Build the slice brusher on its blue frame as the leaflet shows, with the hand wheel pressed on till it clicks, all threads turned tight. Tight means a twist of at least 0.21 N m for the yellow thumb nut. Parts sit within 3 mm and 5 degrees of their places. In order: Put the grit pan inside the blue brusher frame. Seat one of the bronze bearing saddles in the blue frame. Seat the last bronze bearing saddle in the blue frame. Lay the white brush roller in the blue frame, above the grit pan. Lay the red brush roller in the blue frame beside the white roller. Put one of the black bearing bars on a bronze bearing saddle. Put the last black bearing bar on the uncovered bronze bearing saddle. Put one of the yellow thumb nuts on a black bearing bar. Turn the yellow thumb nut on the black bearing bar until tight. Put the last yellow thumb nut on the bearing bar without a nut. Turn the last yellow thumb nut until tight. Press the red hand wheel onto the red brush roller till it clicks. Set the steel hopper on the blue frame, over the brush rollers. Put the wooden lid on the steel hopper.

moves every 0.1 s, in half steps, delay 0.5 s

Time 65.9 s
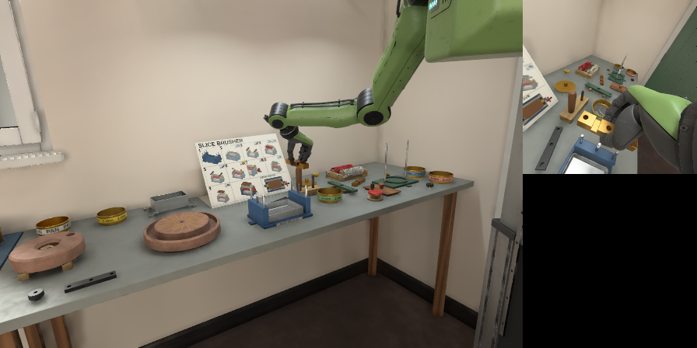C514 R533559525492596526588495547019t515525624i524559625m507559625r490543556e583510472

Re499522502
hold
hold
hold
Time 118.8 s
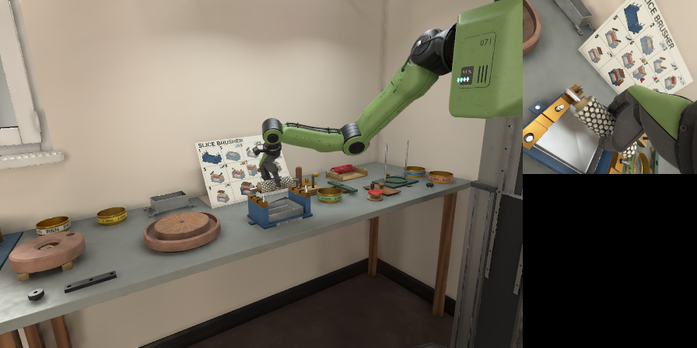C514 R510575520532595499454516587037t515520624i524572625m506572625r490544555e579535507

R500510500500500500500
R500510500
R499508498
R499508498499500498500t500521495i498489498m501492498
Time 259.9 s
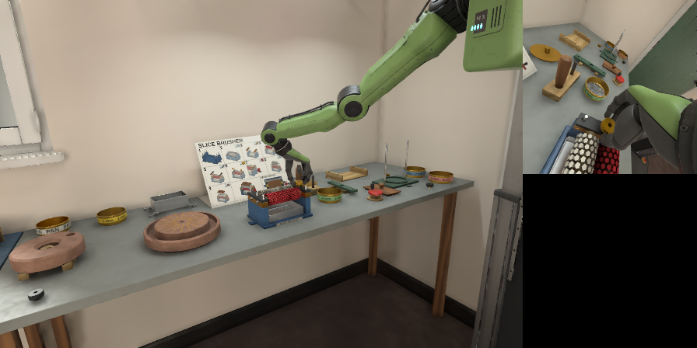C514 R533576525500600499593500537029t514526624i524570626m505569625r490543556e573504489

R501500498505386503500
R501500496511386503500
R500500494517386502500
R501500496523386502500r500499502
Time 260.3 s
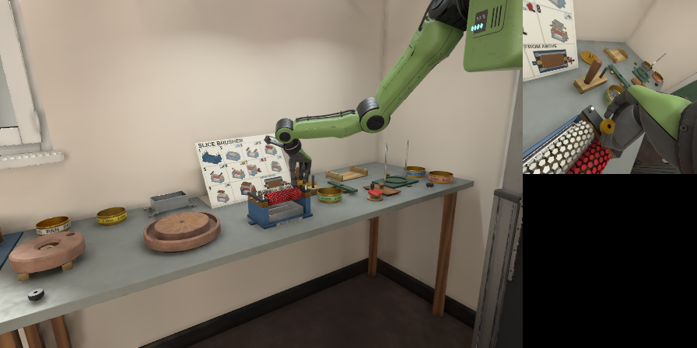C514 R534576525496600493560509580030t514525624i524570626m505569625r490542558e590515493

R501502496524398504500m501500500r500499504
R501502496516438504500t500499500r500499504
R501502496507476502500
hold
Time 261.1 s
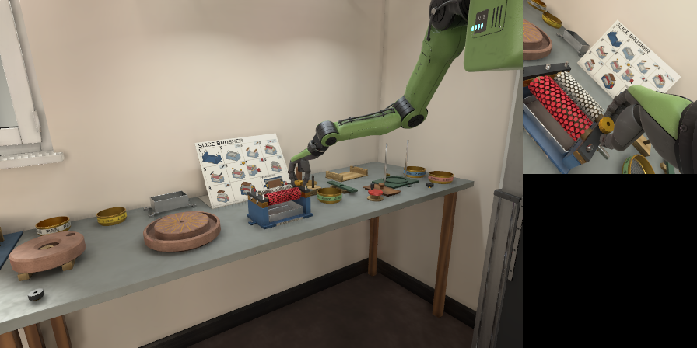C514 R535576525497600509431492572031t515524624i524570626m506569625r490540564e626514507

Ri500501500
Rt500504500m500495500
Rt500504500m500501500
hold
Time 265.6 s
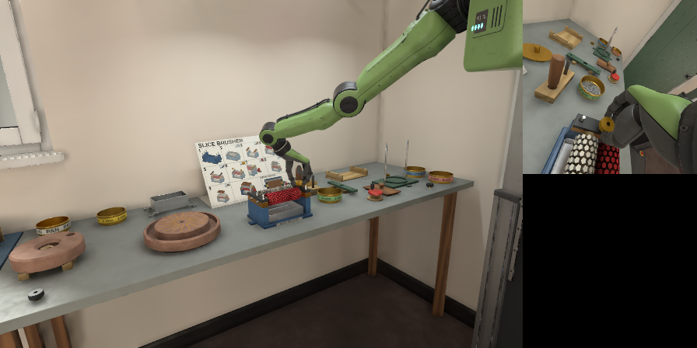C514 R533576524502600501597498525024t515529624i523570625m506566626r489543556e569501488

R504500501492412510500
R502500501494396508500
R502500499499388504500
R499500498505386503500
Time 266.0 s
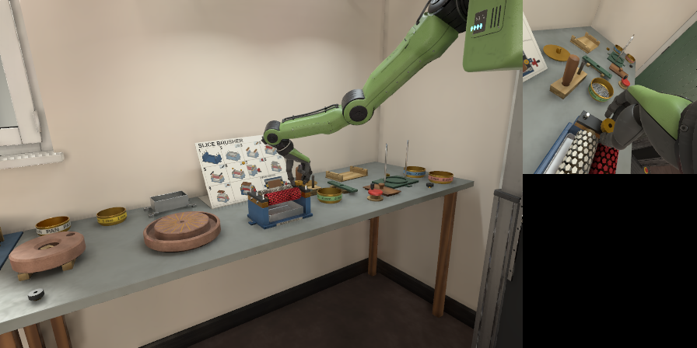C514 R533576525498600498588502548029t516527624i523572626m506569626r489543556e577508490

R499500496511384503500t500502499
R499500496518386504500
R501500496524386504500
R503502495524400504500
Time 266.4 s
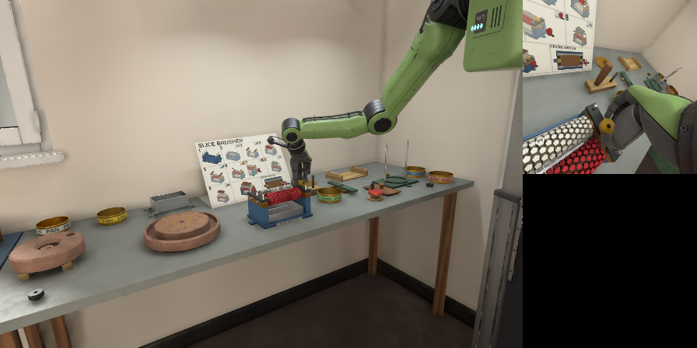C514 R534576525496600491541510591029t516525624i523570625m506569626r489543556e596517495

R501502496516440504500
hold
hold
Rt500499501
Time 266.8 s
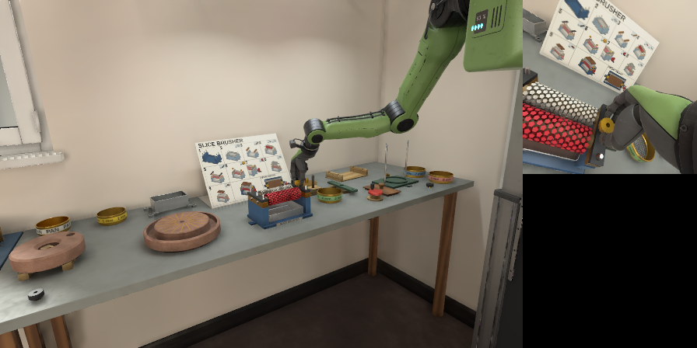C514 R534576525500600500462500592028t516527624i523570625m506569625r489543556e616518502

hold
R500500500500500500500t499498501i500499500m501498500r500498505
Rt499504500i500495500m501495500r501497510
Rm500495500
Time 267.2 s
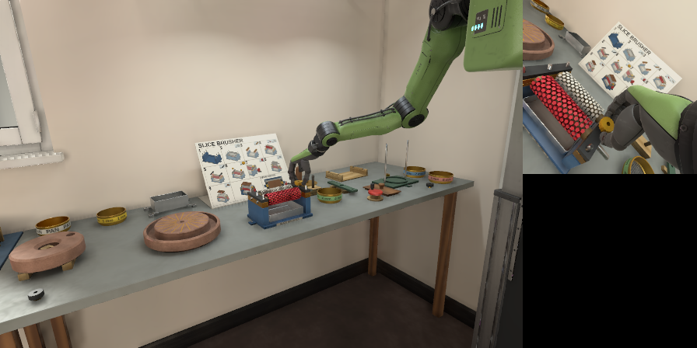C514 R535576525497600509431492572027t516527623i523570625m506569626r489543556e626514507

Rt499505500i501500500m500500499
Rt500503499i500498499m500497498
Rt501510497i499494498m500494497r500500499
R500500500500502500500t501515495i498491498m500490497r500500497
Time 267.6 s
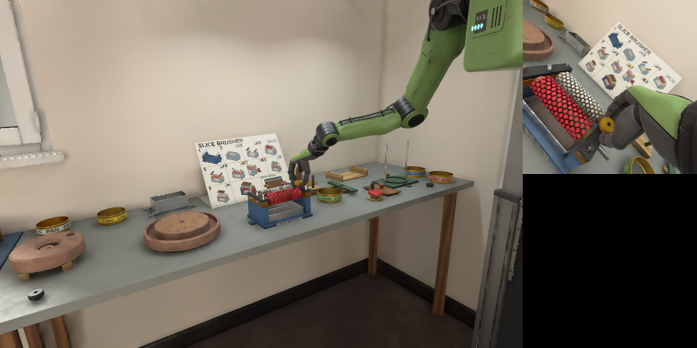C514 R534576525497600509431492572028t516526624i523570625m506568626r489542558e626514507

R498498501491534498500t501516496i499490498m500490497
R497498503481578497500t502515496i499491498r500500497
R497500503474608497500r500500497
R498500501479616498500t502516495
R498498501483618498500t503517495i499493498m499493498r500500497
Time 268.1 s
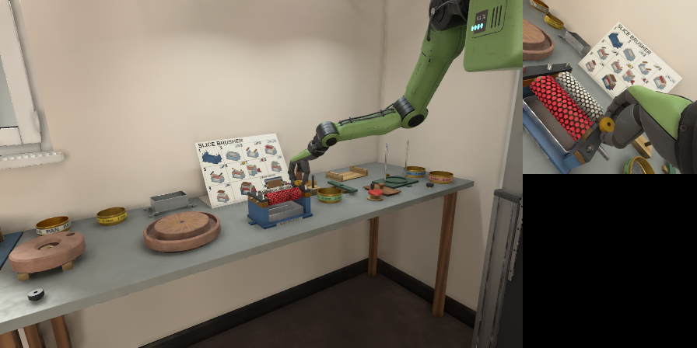C514 R534576525497600509431492572023t515529624i524568625m506567625r490540565e626514507

R498500501491618496500
R498500501496616495500m500494498r500501497
R496498499504614493500
R494500500508598492500
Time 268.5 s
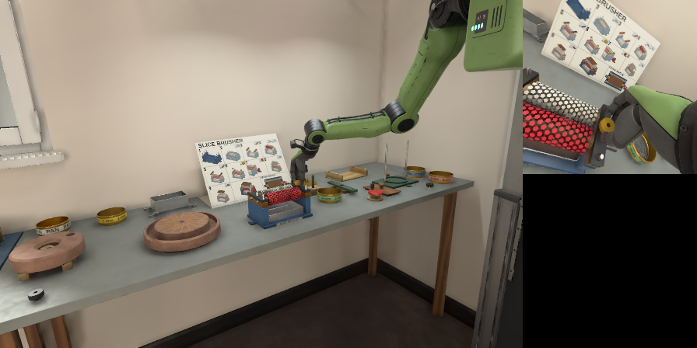C514 R534576525499600496480504598022t514528624i524566625m507565625r490540561e616518502

R494500500508576492500t504518495r500501499
R494500502506562492500
R495500504506556492500
R497500503505546495500t506517495r499501499
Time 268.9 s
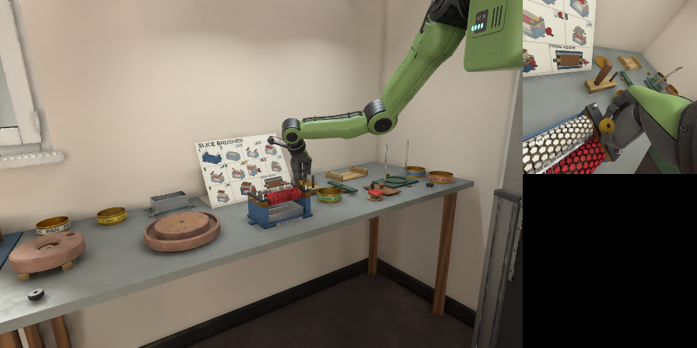C514 R534576525496600492559509580022t514528624i524565625m506564625r490541558e596517494

R497500503503524497500
hold
R499500504501500502500
hold
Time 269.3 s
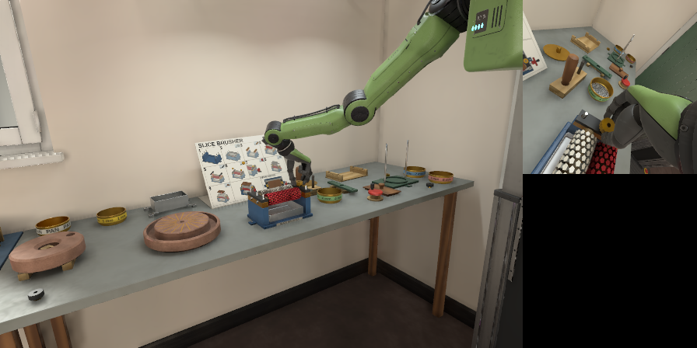C514 R533576524500600499592501539022t513529624i524566625m506565625r490542556e577508490

R500500500500500500500
hold
hold
hold
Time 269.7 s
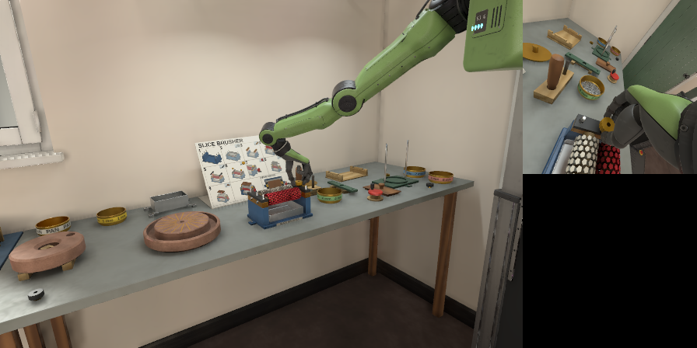C514 R533576524502600500597498524022t515529624i524567625m506565625r489543555e568500488

R500500500500500500500
hold
hold
Ri498491498
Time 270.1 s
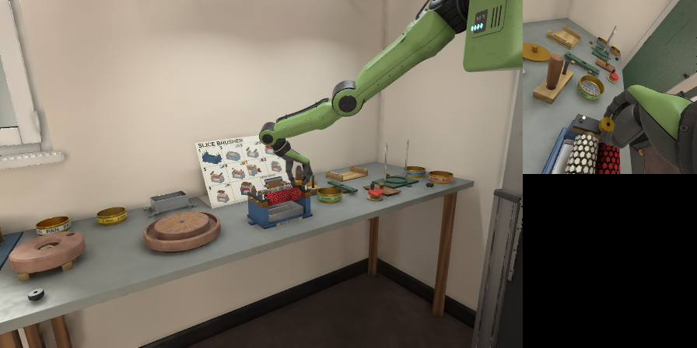C514 R533576524502600501597498524022t516529624i524567625m506565625r489543555e568501488

Rt503512496i498493498m500495498
R499500504501498502500t501504499i499498500m500498500
R500500506501496502500t500499500i500501500m500501500
R500500506501494502500t500498500i501502500m500502500
R499500504499488502500t500497500i501503500m500503500
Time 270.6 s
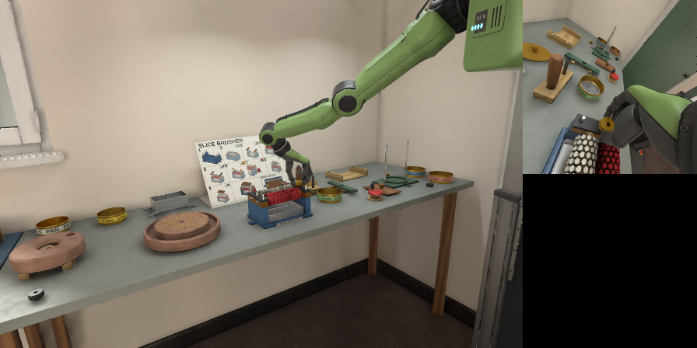C514 R533576524502600500597498523022t516529624i524567625m506565625r489543555e568501488

R499500504497468505500
R502500501494448508500i500499500
R506500500492440508500m500500499
R504498501492428508500
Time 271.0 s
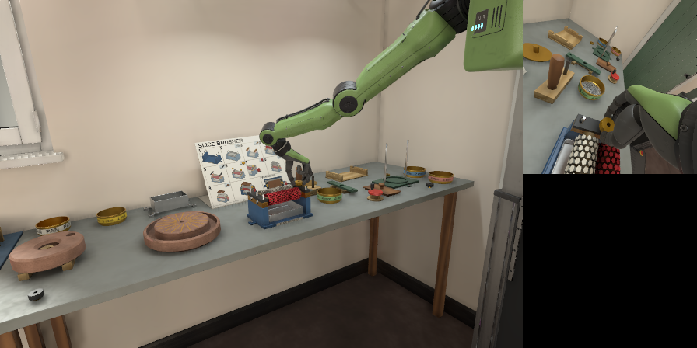C514 R533576524502600501597498525024t516528624i524568625m506566626r489543555e569501489

R502500501492408508500t500499500r500499504
R502502499496394507500
R501500498500388506500i500501500
R499498496507386502500
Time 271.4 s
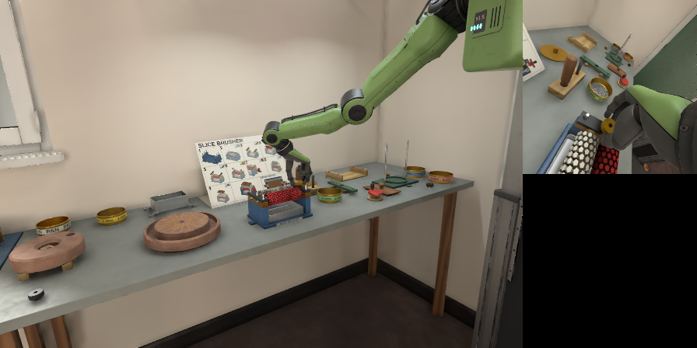C514 R533576525498600498587503550029t516525624i525570625m506569626r489543555e582511491

R499500496513386501500
R499502496519386501500i499500500r501499503
R501502496524386504500r501499504
R502500493522406504500t499500500r500499505
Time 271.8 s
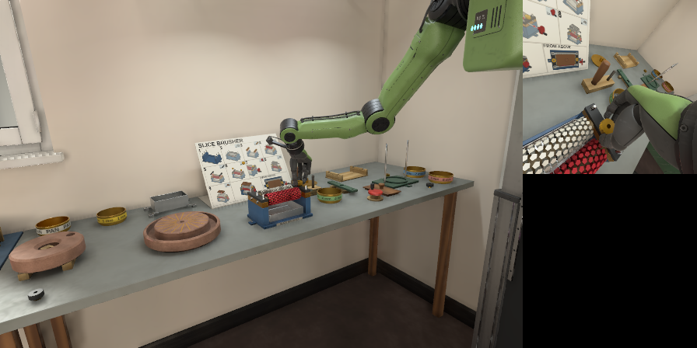C514 R534576525496600491537510592030t516524624i525569625m506569625r489542559e603518497

R503500495514448505500r500499504
hold
R498502499
hold
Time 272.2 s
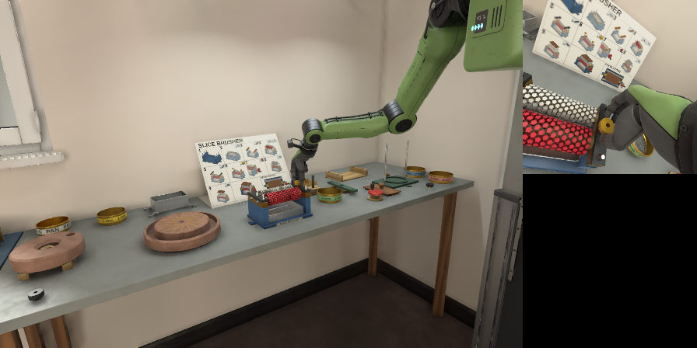C514 R534576525501600498467502595030t516524624i524570625m506569625r489542560e617518502

hold
Rt500503500i500497500m500498500
Rt500505500i500495500m500496500
Ri500500499
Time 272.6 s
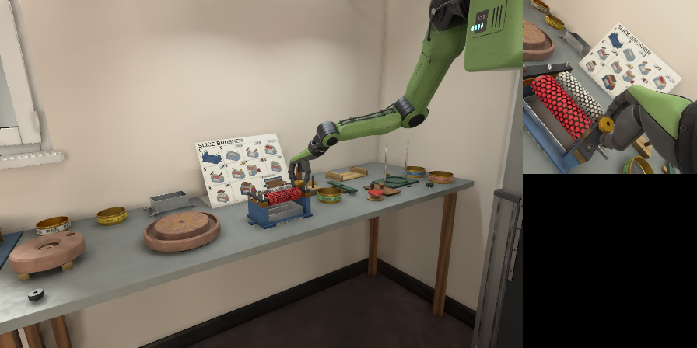C514 R535576525497600509431491571031t515524624i524570625m506569625r490540566e627514507

Rt500504500i500501500m500501500
Rt500501500i500497500m500499500
Rt501507498i499494499m500496499r500500499
R500500500499506498500t501511497i499491498m500493498r500500497
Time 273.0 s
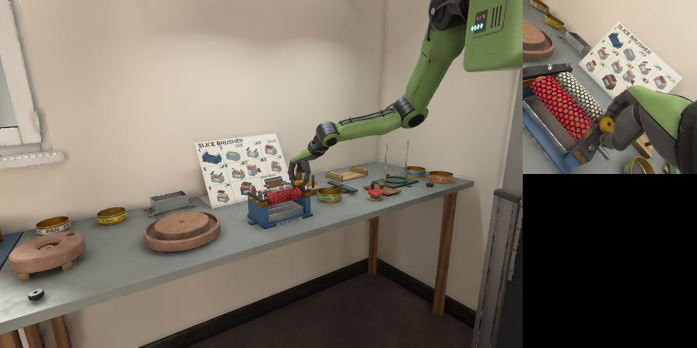C514 R534576524497600508431492572029t515525624i524569626m506569625r490540566e626514507

R499500502489542497500t501511497m500493498
R497500503478586496500t501511497r500500497
R497498503474612497500t501512496r500500497
R497498503479616498500t502514496i499493498m500495498
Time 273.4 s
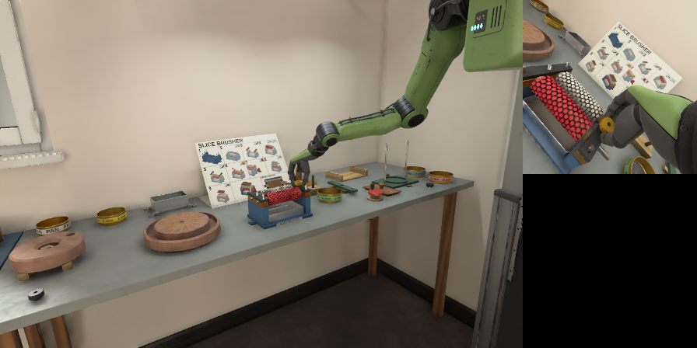C514 R534576524497600508431492572026t515528624i524569626m506569625r490540566e626514507

R499498502485618498500t503516495i499492498m500494498r500500497
R498498501493618498500r500501497
R498500501499618496500t504517495m500495499
R496500501504614493500r500501498
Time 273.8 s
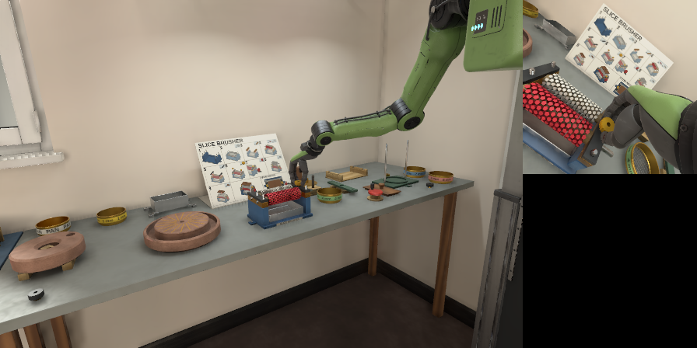C514 R534576525499600501455499589022t515529624i524567625m506566625r490540563e620517504

R496498499508594490500
R494500502508572492500
R494500502506560492500t505517495r500501499
R495500504507556494500
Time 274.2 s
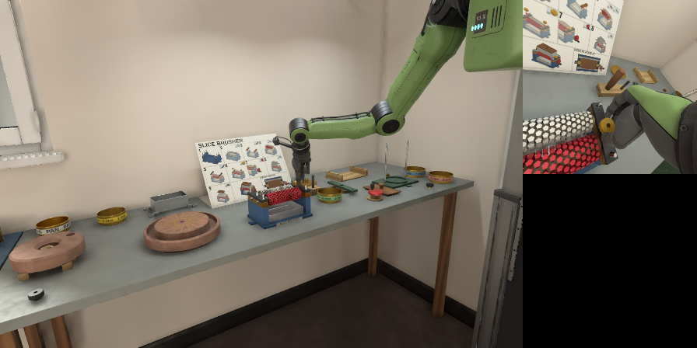C514 R534576525496600491536510593022t514528624i524566625m506565624r490540559e600518496

R497500503505540495500
hold
R499500504500504500500
hold
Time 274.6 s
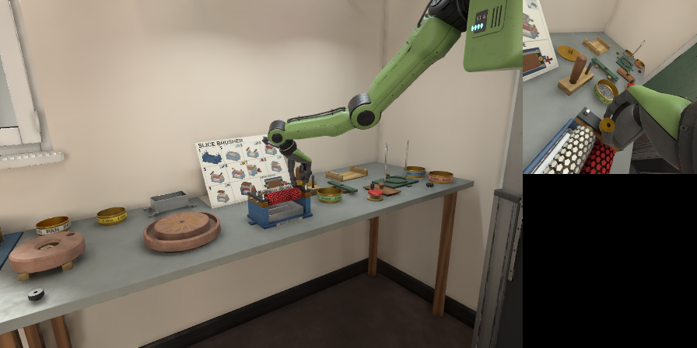C514 R533576524499600498589502545022t513529624i524566625m506565625r490541557e576507489

hold
R499500504501498502500t505514496r500501499
R499500504501494502500t502506498i499497499m500497499r500501500
R499500504501492502500t500499500i500501500m500501500r500499500
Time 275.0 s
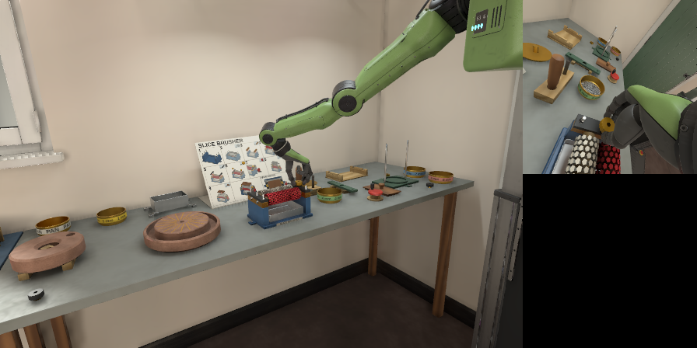C514 R533576524502600500597498524022t514529624i525567625m506566625r490542556e568500488

R499500504499488502500t500498500i500502500m500502500r500499501
R499500504497468505500t500497500i500503500m500503500
R501500504494448508500
R504502501492438508500i500501500
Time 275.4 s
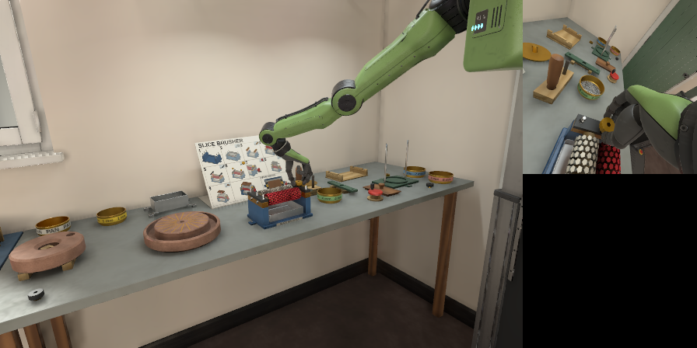C514 R533576524502600500597498524022t514529624i525567625m506566625r490543556e569501489

R504500501492428510500i500499500
R502500501492408510500t501499500r500499504
R502500501496392507500r500499505
R502500499499388504500r500499505
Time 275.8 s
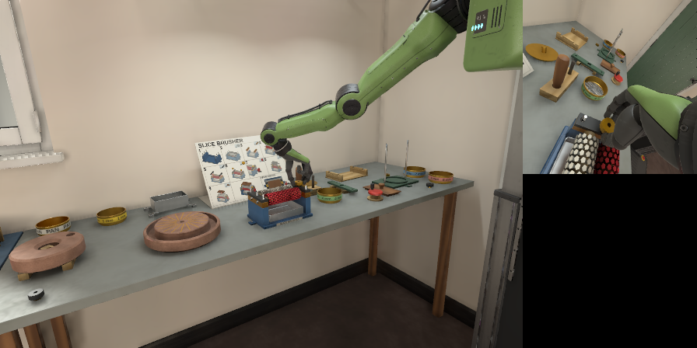C514 R533576525500600500594500534027t514527624i525569625m506569625r490542556e573505489

R501500498507386502500r500499503
R499500496513386503500
R498500494519386503500i499500500r500500502
R500500494524386504500r500500503
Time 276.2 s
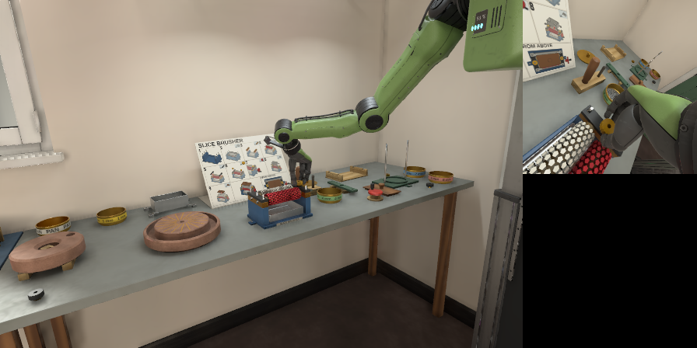C514 R534576525496600493563508577029t514525624i524570625m506569625r490542557e592515493

R502502493524406504500
R503502495513450503500
hold
Ri500499500
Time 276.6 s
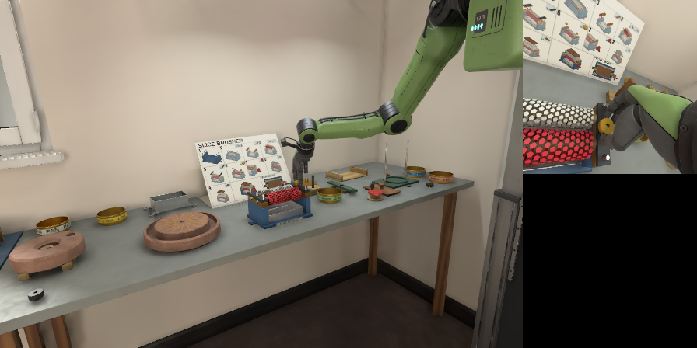C514 R534576525500600495487505599030t515524624i524569625m506569625r490540563e612518500

hold
R500500500
Rt500502500i500496500m500497500
Rt500504500i500495500m500495500
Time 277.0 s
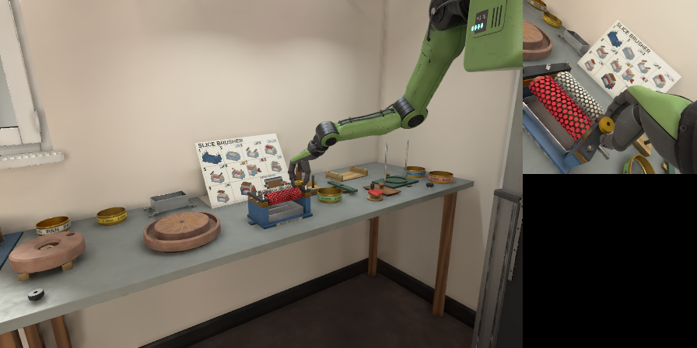C514 R535576525497600508431492572031t515524624i524570625m506569625r490540565e626515507

Ri500500499m500495500
Rt500503501i500501500m500501500
Rt500500501
Rt501504499i499495500m500496499
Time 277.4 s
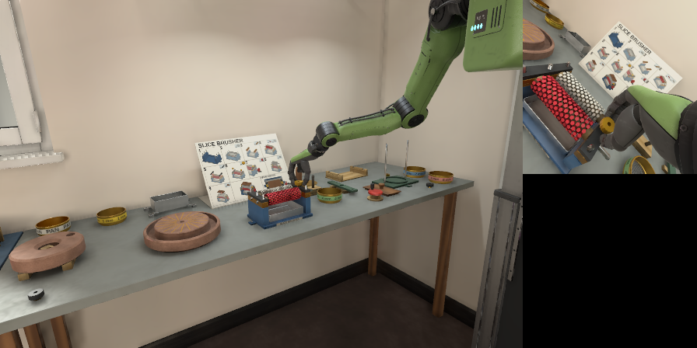C514 R535576524497600508431492572031t515524624i524570625m506570625r490540566e626515507

Rt501510497i499492499m500492498r500500497
Rt501510497i499492498
R500500500498504501500t501511497i499492498m500493498r500500497
R499498502489542499500t501509497i499494498m500494498r500500497
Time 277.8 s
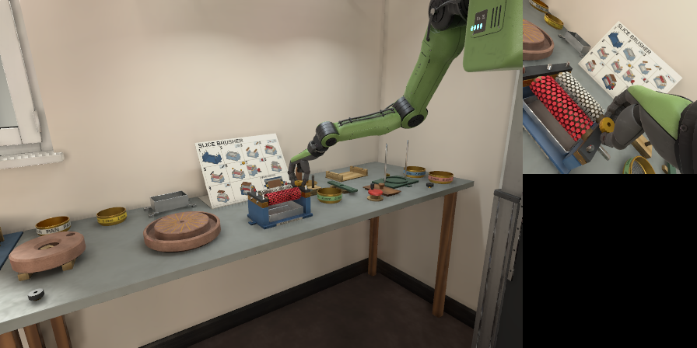C514 R534576525497600508431492572026t515527624i524569625m506567626r490540566e626515507

R497500503478586496500
R497500503474612497500r500500497
R496498501479616498500t501511497m500496499r500501497
R499498502485618498500t502514496
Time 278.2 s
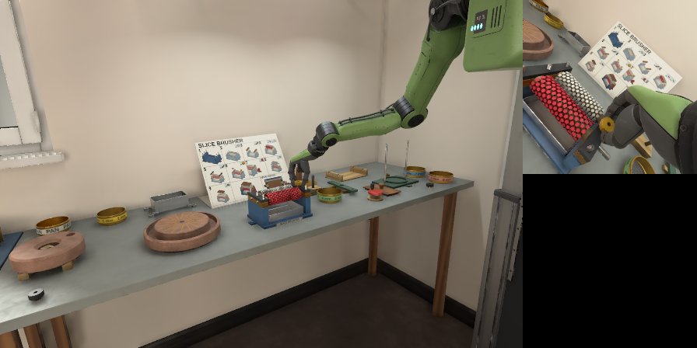C514 R534576525497600508431492572023t515529624i524568626m506566625r490540563e626515507

R498498501491618496500t503516496i499495499m500495498r500501498
R498500501498618494500t504517495i499495499m500494498r500501498
R496500499504614493500
R496500499508594492500r500501499
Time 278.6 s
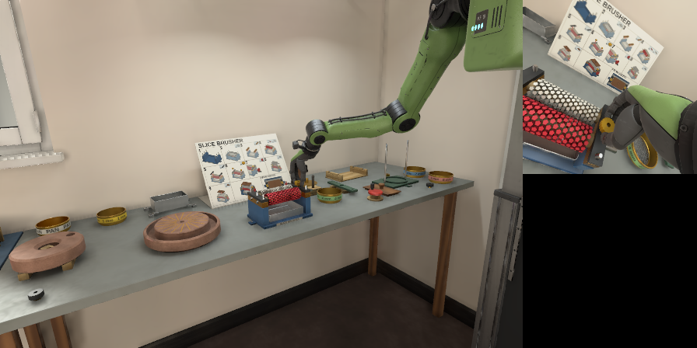C514 R534576525499600495485505599023t514527624i524566625m506565625r490540560e611518500

R496500501508572492500
R496500501506560492500
R497500503506556492500
R497500503505540495500
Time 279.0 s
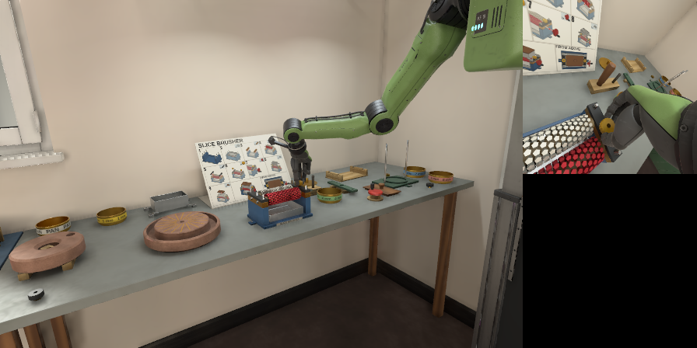C514 R534576525496600492555509583023t514528624i524566625m506565625r490542557e595516494

hold
hold
Rt504514496i499492498m499492497
Rt504513496i499493498
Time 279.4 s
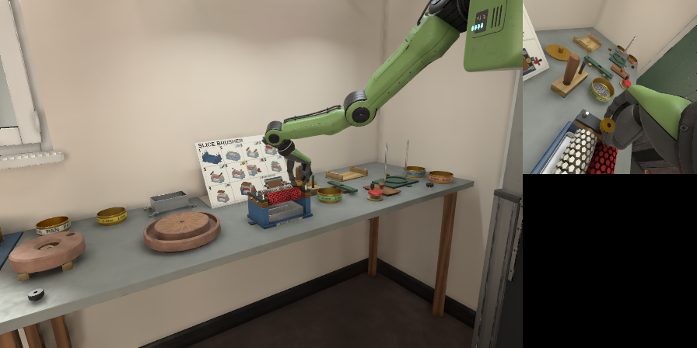C514 R533576524499600499592501540022t514529624i524567625m506565625r490543556e576507489

R499500504500498500500t502506499i500497500m500497499
R499500502500496500500t500499500i500501500m501501500
R499500502501494502500t500498500i500502500m501502500
R501500502501490502500t500498500i500502500m500502500
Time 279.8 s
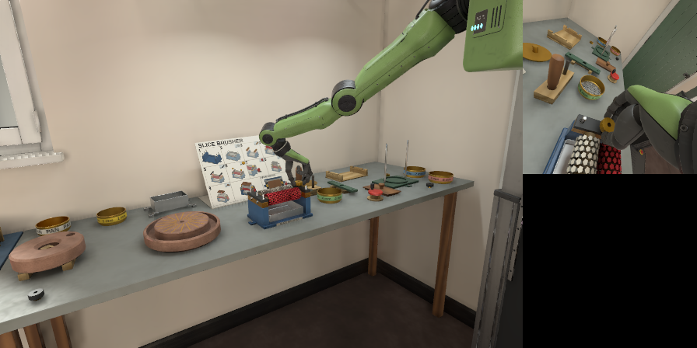C514 R533576524502600501597498523022t514529623i524567625m506566625r490543556e568500489

R501500504497474503500
R501500502493454506500
R502500501492440508500
R504500501492428510500m501500500
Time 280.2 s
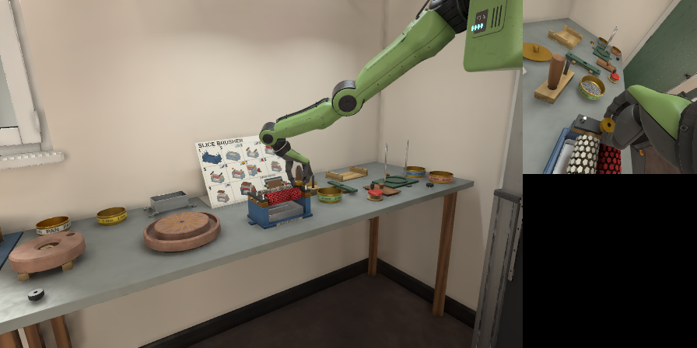C514 R533576524501600500597498525025t514528624i524568625m506567625r490543556e569501489

R504500501492410510500
R502500499494396508500
R502500499499388504500
R499500498505386503500i500499500
